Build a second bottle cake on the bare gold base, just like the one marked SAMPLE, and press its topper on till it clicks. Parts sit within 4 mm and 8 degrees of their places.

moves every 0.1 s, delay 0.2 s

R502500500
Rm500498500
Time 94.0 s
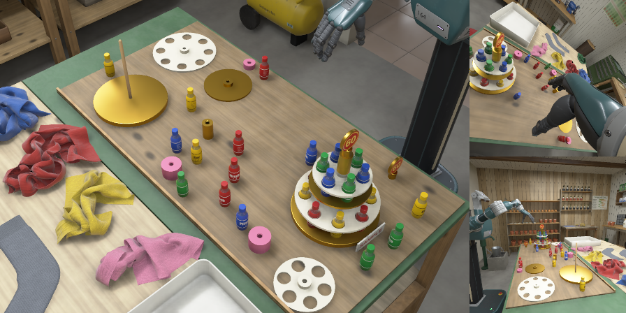C548 R564713532500600500414500449096t515488623i521606624m504606625r487607622l472604602e555679621

Ri498500500m500481499r500489501l500498501
Ri496500500m500456485r500458494l502476507
Ri495500500m502446462r502437467l506446496
Rm502461457r503451448l507440468
Ri498500500m502484470r502479458l505463455
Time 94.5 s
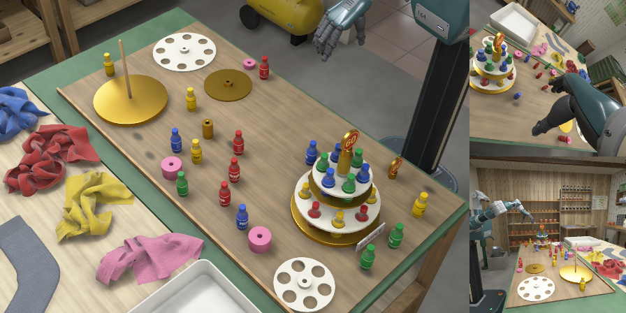C548 R564713532500600500414500449085t515488623i518605624m504571616r487575619l473588608e555679621

R501499499l501490466
Rm500499494
Rm500500496r500500498l500502495
Rm500500497r500500498l500501497 B501498502
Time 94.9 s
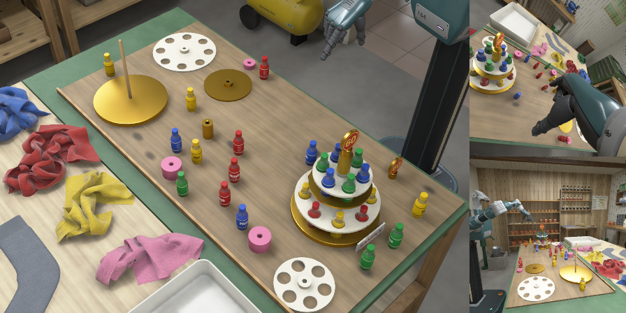C548 R564713532500600500414500449072t515488623i515605624m506544578r490539571l479538566e555679621

R502500500r500500498l501500498 B504491506
Rr500500498 B509481513
B513472520
B517464526
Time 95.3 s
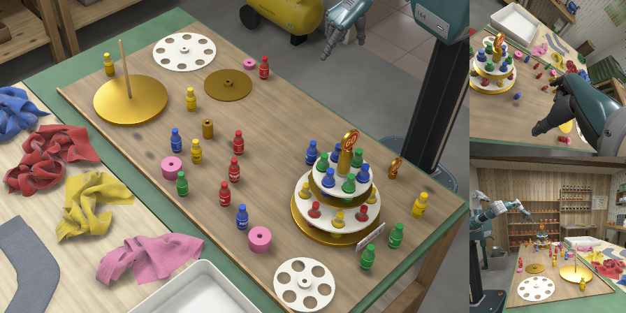C548 R564713532500600500414500449072t515488623i515606624m506544574r490539568l478539560e554679621

Rr500501499 B521457530
B524451534
B527447538
B528444540
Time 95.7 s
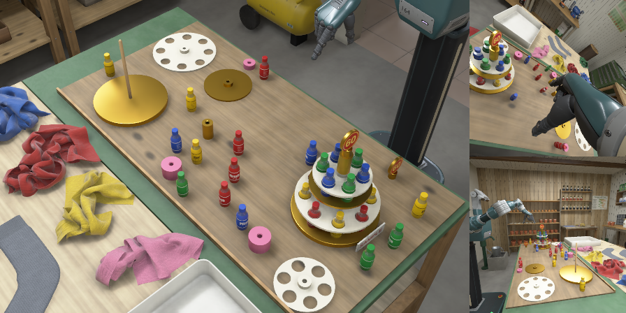C548 R555713534500600500419500442072t515488623i515606624m506544574r490540567l479539560e536679622

B529442541
B528443541
B527445540
B526448537
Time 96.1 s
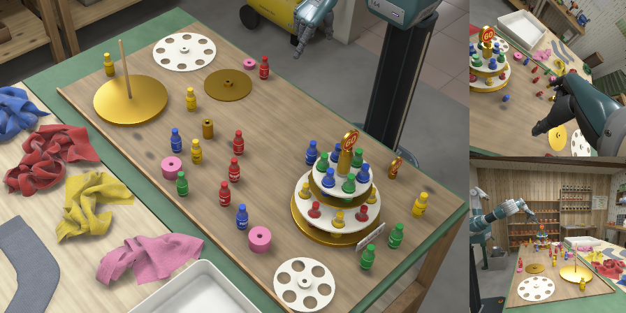C548 R544713536500600500425500434072t515488623i515606624m506544574r490540567l479539560e519679621

B524452534
B520458530
B516466525
B512474519
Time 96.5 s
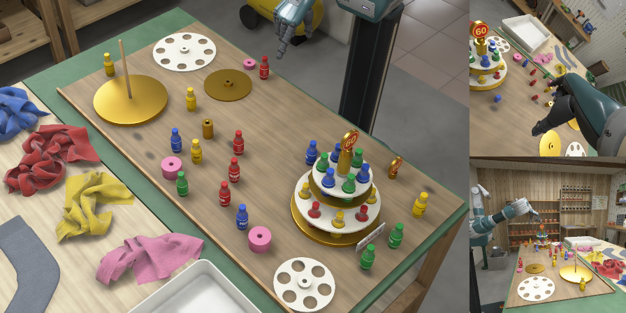C548 R532713536500600500434500425072t515488623i515606624m506544574r490540567l479539560e495679618

B508483512
B504492506
hold
hold
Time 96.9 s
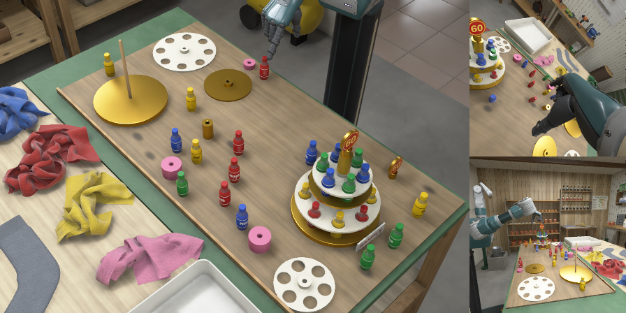C548 R527713536500600500437500422072t515488623i515606624m506544574r490540567l479539560e488679616

hold
hold
hold
hold
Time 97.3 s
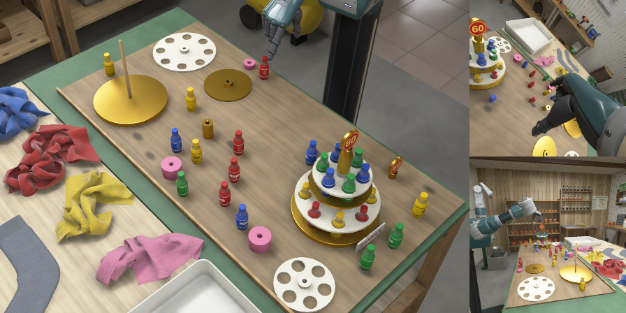C548 R528713536500600500437500422072t515488623i515606624m506544574r490540567l479539560e487679616

hold
R497499498
R491500496
R481507492
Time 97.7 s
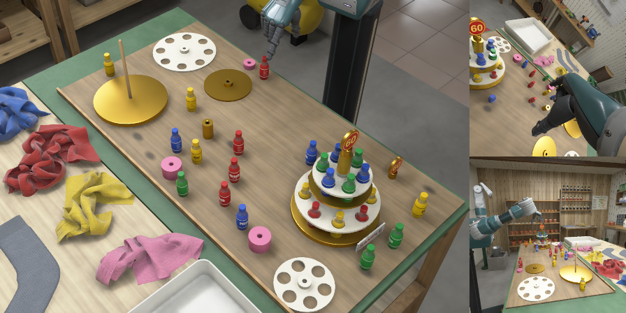C548 R527713535500600500438500422072t515488623i515606624m506544574r490540567l479539560e487679616

R472515488499500499500
R464523485498501498500
R460528483496502496500t500503501i500498501
R460533483496503495500t500508502i500492502
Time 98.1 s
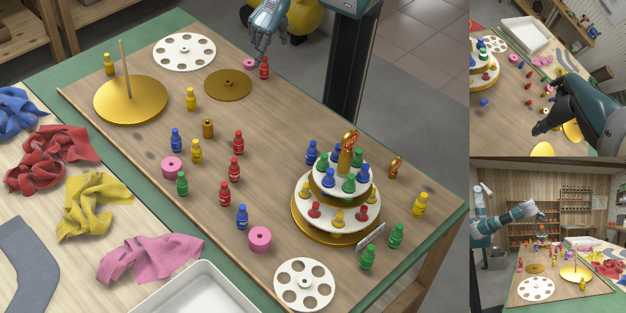C548 R515718531502600499437500422072t515488623i515606624m506544574r490540567l479539560e483684618

R461534484495503495500t500511501i500488501
R459530483495503495500t500512500i500489500
R456523482494503495500t500504501i500498500r500500499l500500499
R453517481494503495500t501522500i501481500m500500497r500500497l500501498
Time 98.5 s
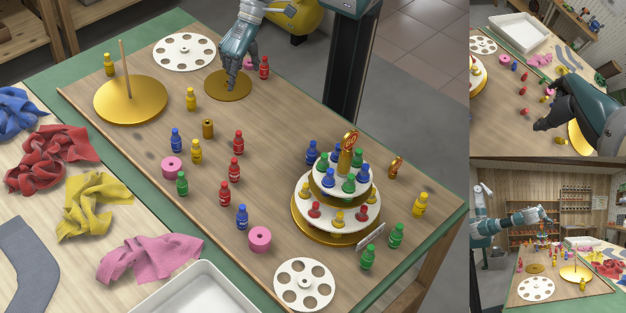C548 R498732523510599493434501425053t515500625i515592626m506544574r490540567l479539560e477696621

R452515481494503495500t500502500i500498500m501500500r500500499l500501500
R452516480494503495500t501517499i501483499m500500499r500500499l500500499
R453520481493503495500t499491499i499509499m500500502r500500501l500500501
R456526482493503495500
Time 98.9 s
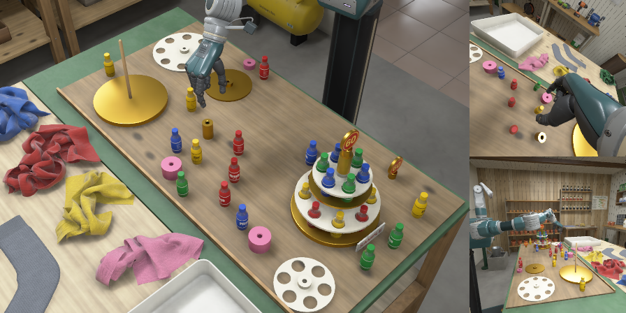C548 R478739514517597485431501428037t516511625i516582626m507544573r490540565l479539559e475704622

R460531484494503495500m500500501
R467538486494503495500
R473544488494503495500
R480548492494503496500
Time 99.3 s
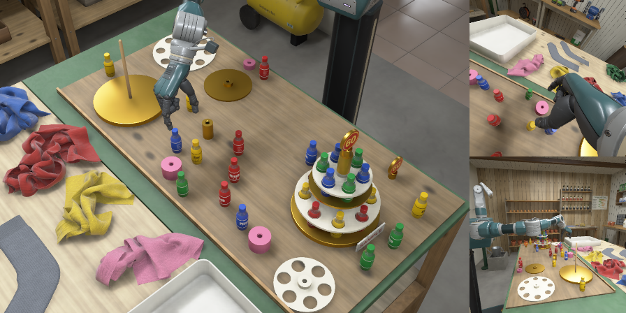C548 R462750507523595478429501430048t515504625i515590626m506544574r490540566l478539559e475711619

R487547494495502497500
R494541497496502498500
R498534498
R501523499
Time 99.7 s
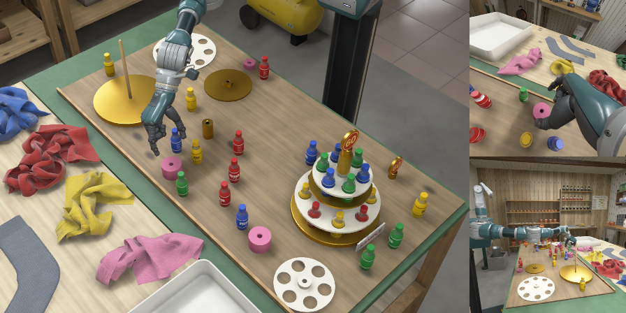C548 R453772504528591470426500432049t515503625i515590626m506544574r490540566l478539559e478725616

R502514500499500500500
R502505501
hold
hold
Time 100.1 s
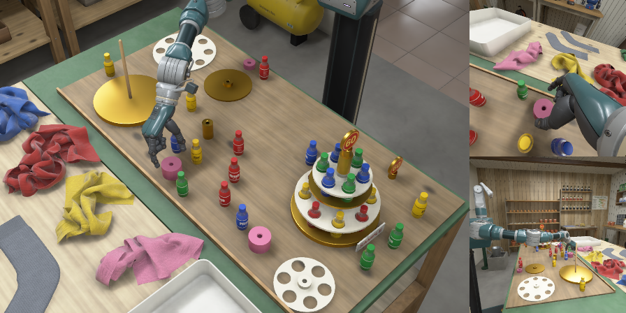C548 R453779503528591468426500433049t515503625i515590626m506544574r490540566l478539559e479729616

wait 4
R503499501
R504498501
hold
hold
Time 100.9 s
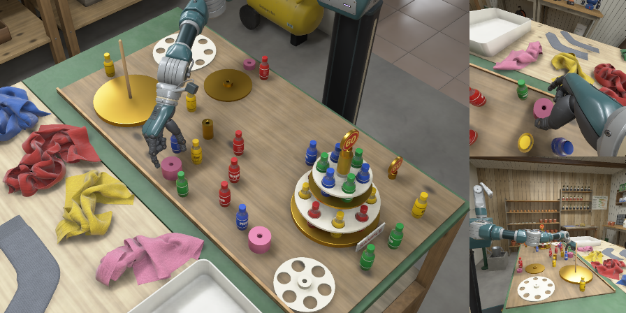C548 R454779503528591468426500433049t515503625i515590626m506544574r490540566l478539559e479729616

hold
R501503501
R501508502
R501513503
R501515503t500502500i500498500
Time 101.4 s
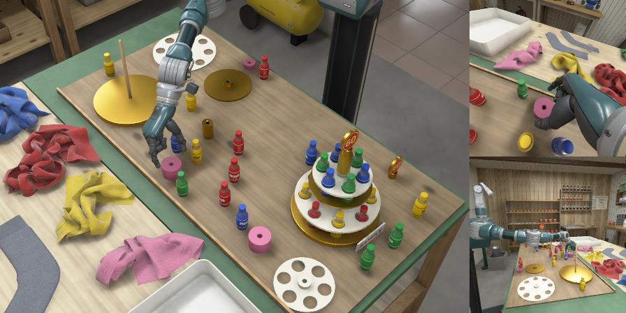C548 R454780504528591468426499433049t515503625i515590626m506544574r490540566l478539559e479729616

R501515502t500504500i500496500
R502513501500500500500
R502510501t500504500i500496500
R502506500t500504500i500496500
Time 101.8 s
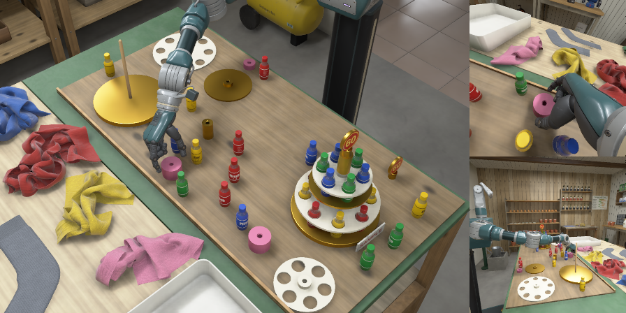C548 R453787504528591468426500433045t515506625i515587626m506544574r490540566l478539559e480732616

Ri500496500
Rt500503500i500496500
R501499501t500503500i500495500
Rt500503500
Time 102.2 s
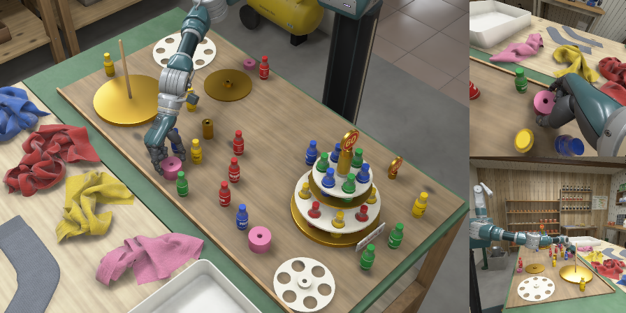C548 R454788504528591469426500433038t515510625i515582626m506544574r490540566l478539559e480733616

Rt500503500i500495500
R502499501t500504500i500499500
Rt500502500i500497500
Rt501508499i501491499m500500497r500500498l500500498
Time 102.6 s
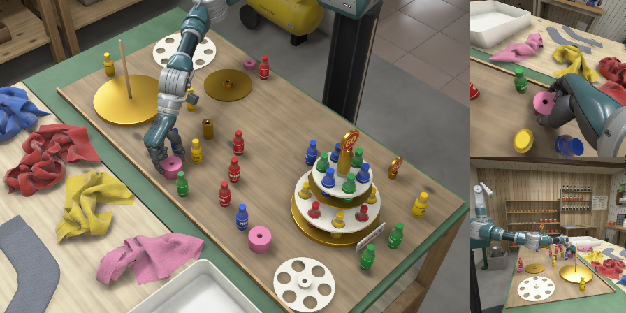C548 R453788504528591469426500433035t515512625i515579626m506544574r490540566l478539559e480733616

Rt501513499i501485498r500500497
Rt501514498m500500497r500500497l501500497
Rt501516498i502484497m500500497r500500497
R502498501m500500497r500500497l501501498
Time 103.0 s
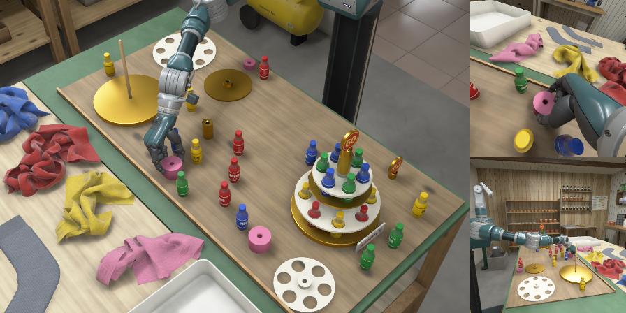C548 R453788504528591469426500433032t515513624i515577626m506544571r490540563l478539557e480733616

R501494502500501500500m500500497r500500497l501501498
R500488503m500500497r500500497l500500498
R499476507500502500500m500500497l500500498
R497465511500504500500m500500497r500501497l500500498
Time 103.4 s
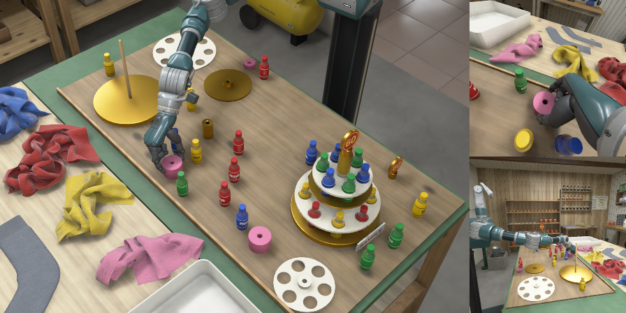C548 R453786505528591468425500433032t515513624i515577625m506544567r490540560l479540554e479732617

R494456517500506500500
R491452522501507500500m500501498l500501498
R489453527501508500500
R487457532500508500500m500501498r499501499
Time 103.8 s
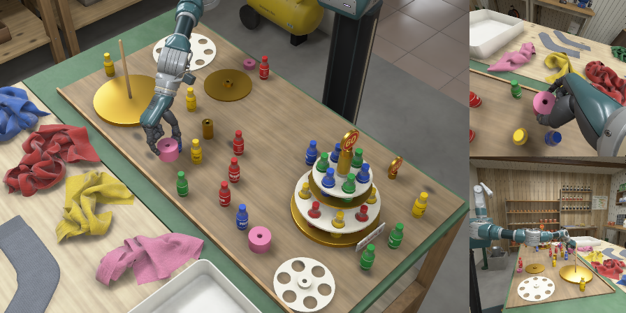C548 R450770511525591466420500440032t515513624i515577625m506544564r490541557l479541552e473723625

R484462537500508500500
R482465540500509500500
R482468541500509500500r500502499l500501500
R482469542501508500500
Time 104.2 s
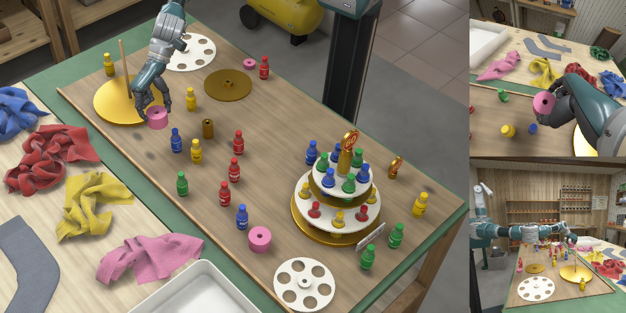C548 R442753526521591463413500450033t515513624i515577625m506545562r490542556l478541551e466716639

R481469542501508500500
R481469542500508500500
R481469542500508500500
R481469542500507500500
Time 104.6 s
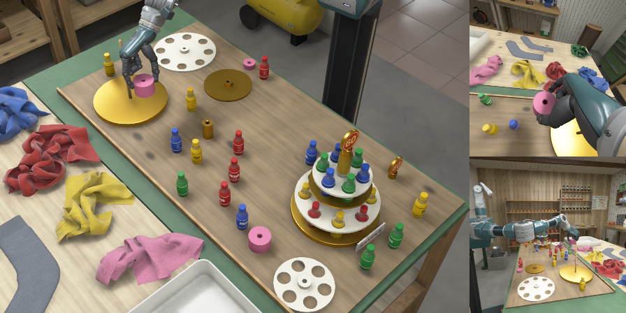C548 R434741543516591461408500461033t515513624i515577625m506545562r490543556l478542551e463711653

R481471542501506500500
R481472542501504500500
R480475542
R481480542500501500500
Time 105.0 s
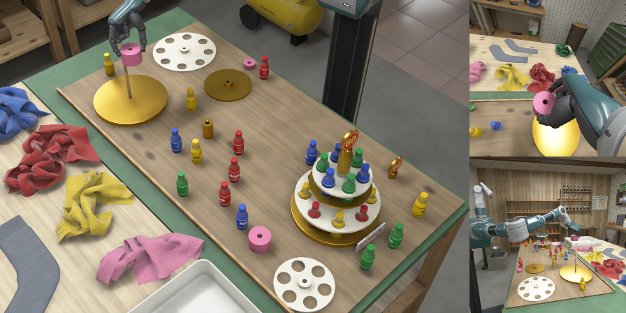C548 R424729561512591460405500470033t515513624i515577625m506545562r490543556l478542551e463707666

R484491536
R488501527
R493508515
R498509507
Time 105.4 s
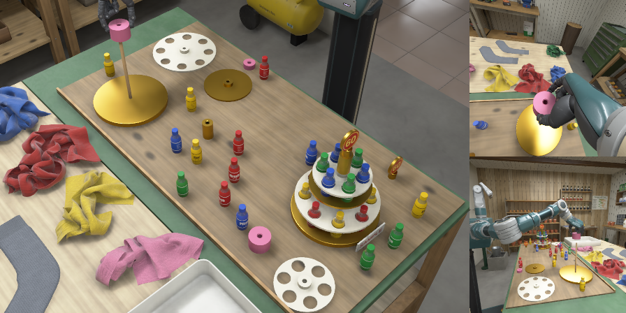C548 R417725576512591460404500471033t515513624i515577625m506545562r490543556l478542551e464707676

hold
R502502501
hold
hold
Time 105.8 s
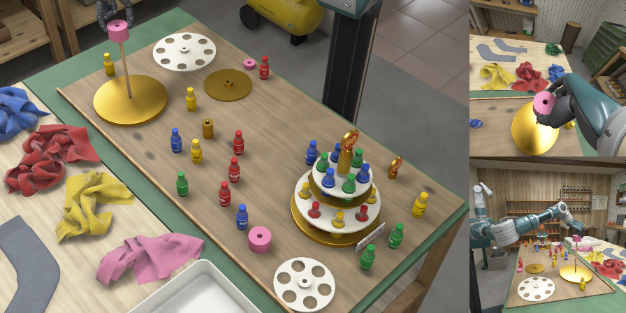C548 R416727577512591460404500471033t515513624i515577625m506545562r490543556l478542551e464708678

R501499500
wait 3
R502499500500500499500
R503500499
R502502499
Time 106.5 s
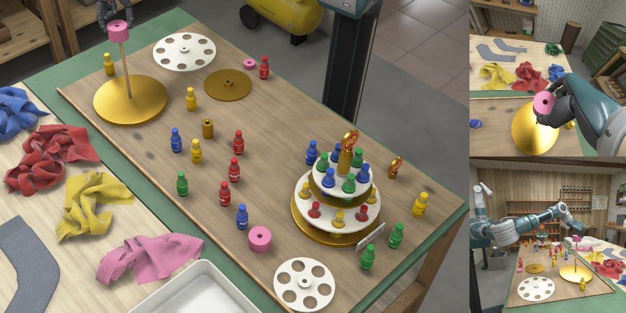C548 R416727577513591460404500471033t515513624i515577625m506545562r490543556l478542551e464708678

R502504500
R502505500
R502506500
R501510500
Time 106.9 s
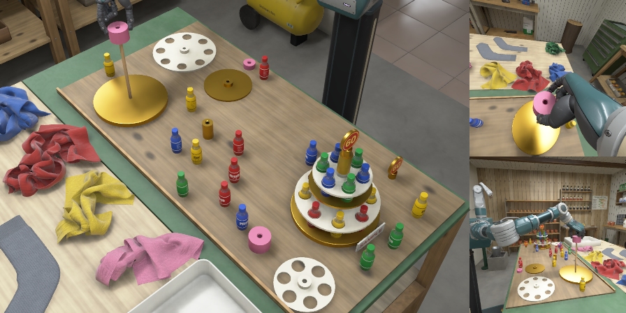C548 R416729577513591460404501471033t515513624i515577625m506545562r490543556l478542551e464709678

R501515501
R502522501
R502526500
R502533500e501508505
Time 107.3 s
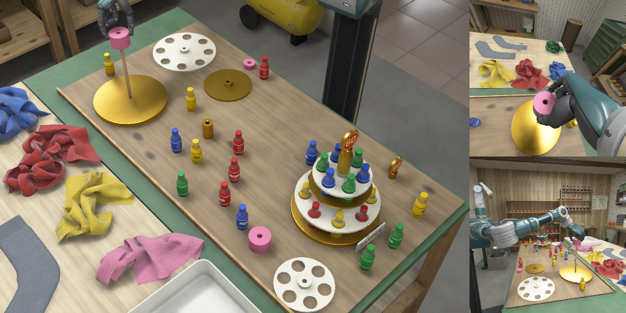C548 R416736577513591460404501471033t515513624i515577625m506545562r490543556l478542551e464711680

R501538500500500500500e501508505
R502543500
R502545500
R502547500
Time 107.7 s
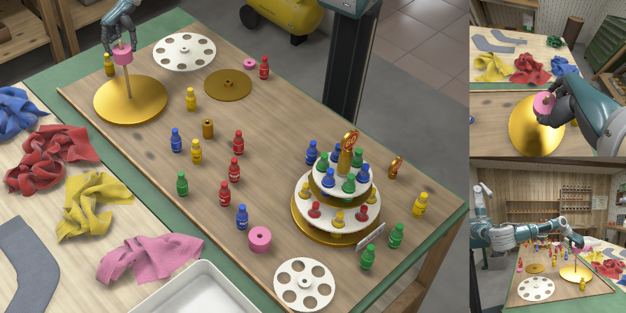C548 R416751577513591460404501471033t515513624i515577625m506545562r490543556l478542551e464715681

R501546500
R502543500
R502538500
R502532500
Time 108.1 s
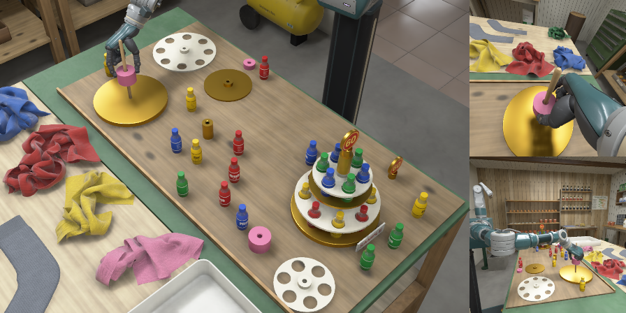C548 R416771577513591460404501470033t515513624i515576625m506545562r490543556l478542551e464720681

R501526500
R501517500
R502511500t501512499i501489499
R502505500t500504500i500496500
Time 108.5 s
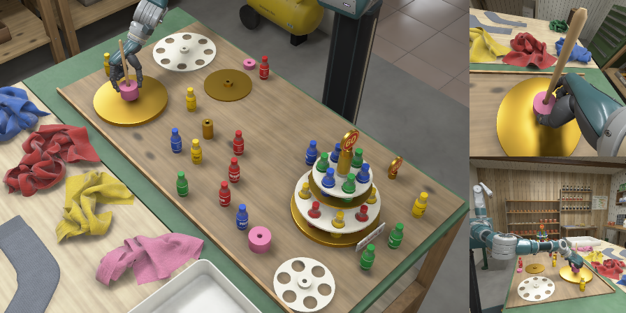C548 R416782577513591460404501470033t515513624i515576625m506545562r490543556l478542551e464724680

Rt500499500i500501500
R501500500t500499500i500501500
Rt500498500i500501500
Rt500498500i500502500
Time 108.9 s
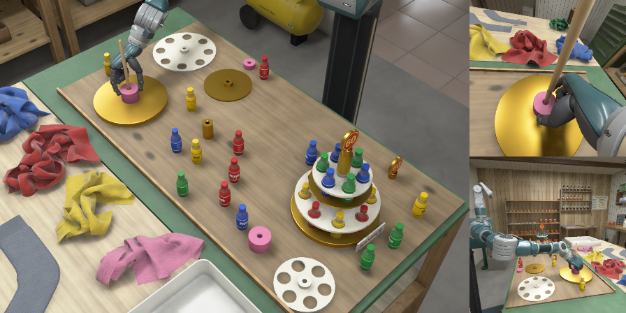C548 R416784577513591460404501470036t515511625i515578626m506545562r490543556l478542551e464725680

Rt500495500i500506500m500499502r500499501l500499501
Rt500491500i500511500m500499506r500499502l501498504
Rt500494500r500498506l500499503
Rm500500506r500499504l501498505
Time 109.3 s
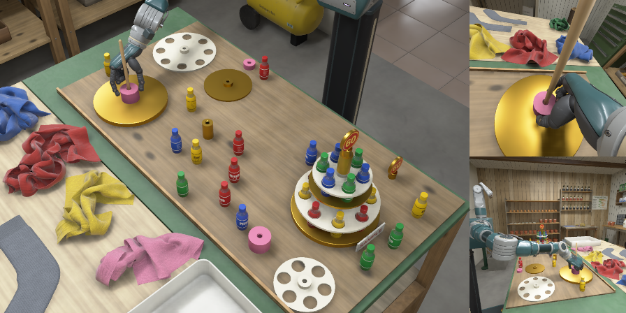C548 R416784577513591460404501470041t515508625i515583626m506544564r490543556l478542552e464725680

Rm500500506r500499507l500500503
R501498505r500499505l500500503
R500496512m500500503r500499503l500500502
R501494525r500500501
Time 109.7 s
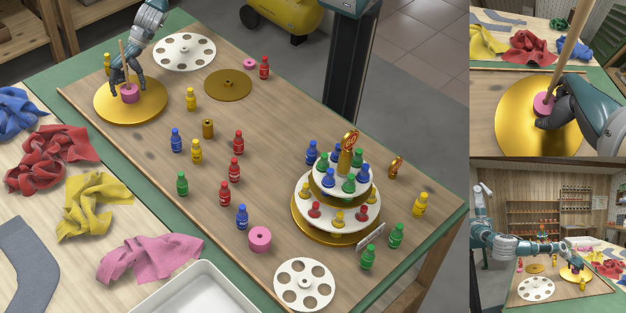C548 R416784577513591460404501471049t515503625i515590626m506544573r490540564l478540557e465725680

R505493537r500500501
R516493544l501500501
R527494545t500501500i500499500l501499501
R537498543t500507500i500493500
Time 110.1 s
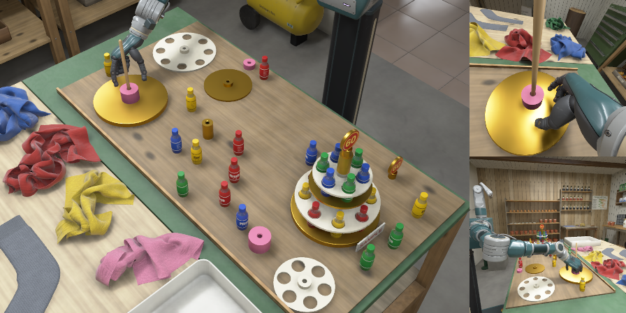C548 R418782591513591460404501471049t515503625i515590626m506544574r490540566l478540559e468722693

R542502540t500511500i500489500
R540502541t500511500i500490500
R536499544t500502500i500498500
R533495547t500506499i500493499m500500498r500500498l500501499e533484542
